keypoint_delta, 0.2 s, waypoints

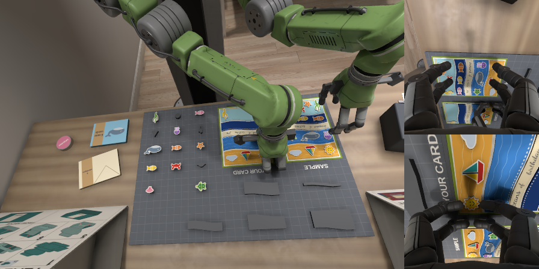R 108 605 239, 8 100 0, -3 0 100, 26, tips 19 -21 130, 18 21 130, -18 11 127, -18 -12 127. L 278 535 317, 0 100 0, 3 0 -100, 76, tips 18 46 147, 18 -46 147, -18 -46 147, -18 46 147. Base. Camera 1415, -13 88 47, 99 15 0

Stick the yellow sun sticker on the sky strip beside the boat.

R499501500502501488501501513t500494502i500506501m500511503r500490503 L500500500500500495500500504t500500500i500499500m500499500r500500500 B500500500
